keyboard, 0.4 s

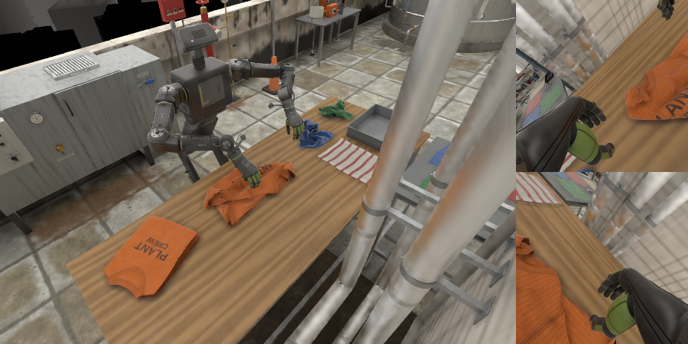R -69 948 948, -1 100 -1, 86 1 -52, 42, tips 15 18 124, 21 75 125, 4 76 126, -13 76 122, -27 78 109. L 153 937 1288, -1 100 0, -50 -1 87, 42, tips 15 -18 125, 21 -75 125, 4 -76 125, -12 -76 122, -27 -78 109. Base. Camera 1113, -3 68 73, 100 4 0

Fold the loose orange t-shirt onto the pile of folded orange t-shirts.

R> d45 f24 w11 q2 z2 thumb 0 -1 -1 index 0 1 0 middle 0 1 0 ring 0 1 0 L> d22 f30 s59 e2 z2 thumb 0 1 0 ring 0 -1 0
